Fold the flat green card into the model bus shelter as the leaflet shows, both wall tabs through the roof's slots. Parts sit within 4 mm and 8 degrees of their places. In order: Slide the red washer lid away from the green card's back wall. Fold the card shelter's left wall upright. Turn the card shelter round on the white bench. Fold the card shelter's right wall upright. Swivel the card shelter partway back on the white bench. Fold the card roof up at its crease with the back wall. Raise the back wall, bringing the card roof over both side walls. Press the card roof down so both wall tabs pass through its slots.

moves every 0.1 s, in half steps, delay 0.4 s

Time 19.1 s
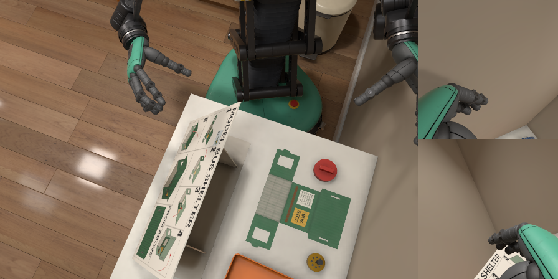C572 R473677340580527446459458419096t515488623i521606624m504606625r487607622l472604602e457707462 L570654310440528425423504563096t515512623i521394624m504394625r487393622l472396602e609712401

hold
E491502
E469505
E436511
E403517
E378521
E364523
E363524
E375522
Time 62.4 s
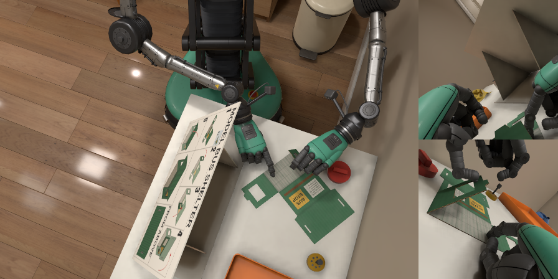C572 R525766324515592464533461414000t533578594i529610621m506540564r490538559l478538555e434722403 L548745313449577462562564546014t517474607i517432608m507456574r490460566l478461560e602712420

Ri500493503 L513486523514492484500
L506482521515492480500
L506482519515492482500
L504490512510494489500
hold
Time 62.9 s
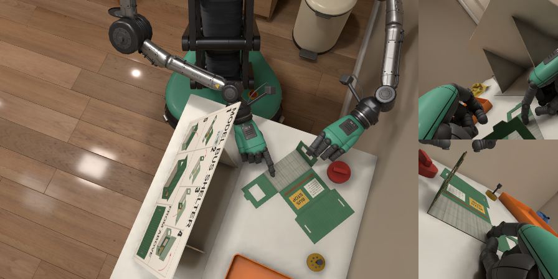C572 R525766324515592464533461414000t533578594i529610621m506540564r490538559l478538555e434722403 L558743322455582465565557551014t517474607i517432608m507456574r490460566l478461560e610705429

Ri500493502
L501500498
Lt501500500
Lt513494502i499492503m499500506r500500501
Lt536477500i500466509m498490532r500500517l501501506
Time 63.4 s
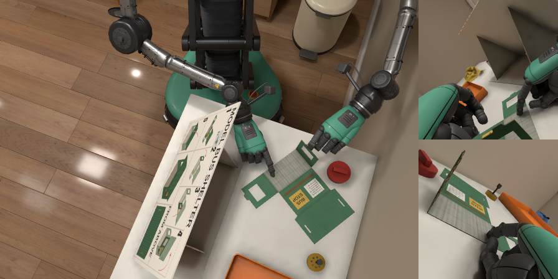C572 R525766324515592464533461414000t533578594i529610622m506540564r490538559l478538555e434722403 L559740326466589470567545558014t517474607i517432608m507456574r490460566l478461560e618693430

Lt546458489i502441499m497447551r497473548l497492530
Lt535446475i509440486m498403528r493421545l487458543
Lt507445467i508461481m500404492r493403514l479424522
Lt490461474i507486490r496426483l482430496
Lt491482486i503495495m501489492r500477488l494468489
Lt493497500i502502502m500510508r500497497l500491493
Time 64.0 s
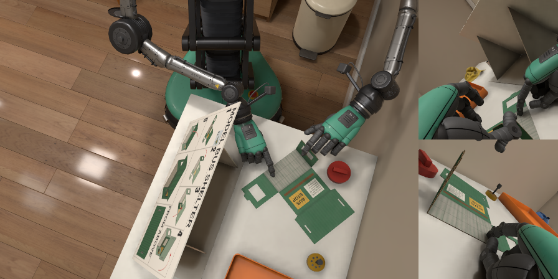C572 R525766324515592464533461414000t533578594i529610621m506540564r490538559l478538555e434722403 L559740325466589470567545558024t561444604i518384614m504426622r488449604l479458581e618693430

Lt495508511i502512511m500552522r501522513l502506504
Lt488515518i503520517m501595496r504574509l507539512
Lt480520517i502523516m501590454r507596471l516573491
Lt478516511m500552442r506568444l516566461
Lt485509503i500509505r503524451l517532455
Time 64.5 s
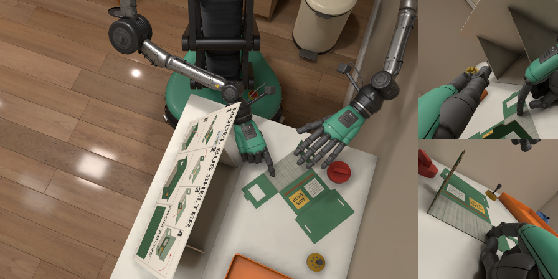C572 R525766324515592464533461414000t533578594i529610621m506540564r490538559l478538555e434722403 L559740325466589470567545558023t559398575i527360600m504359614r483364606l459385592e618693430

Lt494502498i500507503m500501489l506505474
Lt499502500m500500494r500500494l500499492
L499498502503500499500m500499495r500499495l500500495
R499506502 L501490517510490491500l500500496
L502484532518480485500l500500498
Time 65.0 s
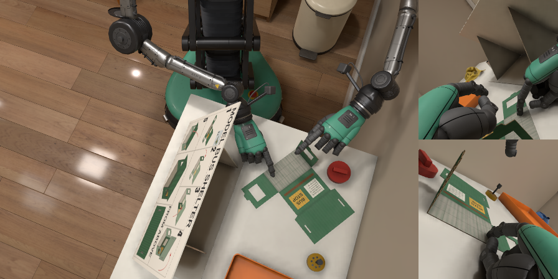C572 R525766324515592464533461414000t533578594i529610621m506540564r490538559l478538555e434722403 L559740325466589470567545558000t533420594i529386620m505461569r490463565l478463562e618693430

R497504501 L500484544521476482500
L495492545518474483500
L488512540515470488500
R499506502 L479530537508470494500
L476544534503470497500
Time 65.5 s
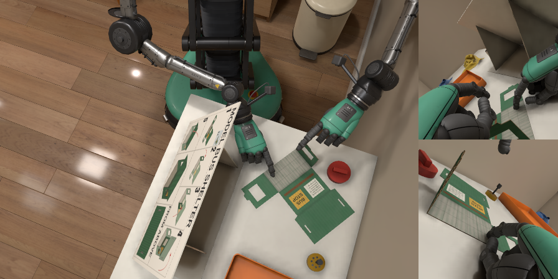C572 R525766324515592464533461414000t533578594i529610621m506540564r490538559l478538555e434722403 L560738330476594476565534568000t533421594i529390621m505460564r490462559l478463555e622684431

L476558528498468499500e492552516
L477572520492470504500e481586525
L485586506483472507500
L494586494478478508500
Ri499494501 L500564494484488505500
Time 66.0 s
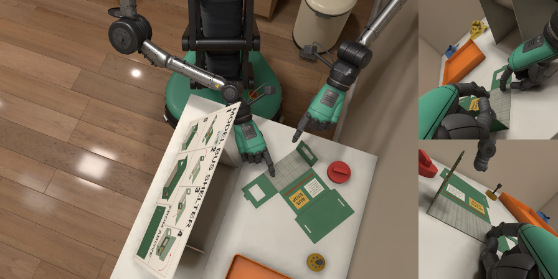C572 R524766324515592464534461414000t533578594i529609622m506540564r490538559l478538555e434722402 L556745342489597480546523586000t533421594i529390621m505460564r490462559l478463555e624675433

L503540497489496502500
L503524499
Ri499493502 L500514500
L500506500
Ri499492503 Li500501501
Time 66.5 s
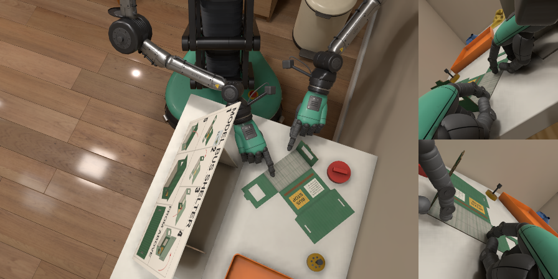C572 R525766324515592465534462414000t533578594i529609621m506540564r490538559l478538555e434722402 L552765342488593466528536589000t533421594i529390621m505460564r490462559l478463555e615701443

L500502500
hold
R499506502i500494503 L501502498
R503506503 L508502496
R506506506 L519502494
R514506509i500495502 L533502490i499502501
